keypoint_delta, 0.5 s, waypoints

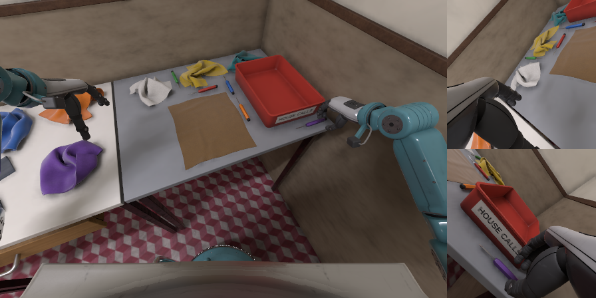R 341 433 389, 5 96 28, -34 -25 91, 29, tips 15 25 125, 21 69 126, 4 68 126. L -335 333 312, 0 100 0, 0 0 -100, 96, tips 15 12 123, 21 -106 124, 4 -106 125. Base. Head 0 57. Camera 493, 0 84 54, 100 0 0

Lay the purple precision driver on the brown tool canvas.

R503503499488497515495500495t500507499i499493499m500496499 B500500500
